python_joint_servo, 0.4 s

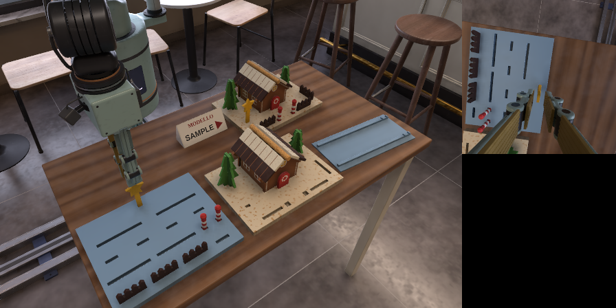R joints 17 35 111 0 35 -108, 711 -209 138, 0 0 -100, -100 -2 0, 23. Torso joints 152. Base. Camera 1289 -323 723, -59 40 -70, 57 82 -1
arm.servo_j([0.299, 0.608, 1.929, 0.005, 0.606, -1.889])
arm.gripper.move(0.023)
torso.move(0.152)
base.move(0.000, 0.000, 0.000)

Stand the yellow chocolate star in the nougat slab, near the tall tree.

arm.servo_j([0.296, 0.646, 1.940, -0.010, 0.559, -1.882])
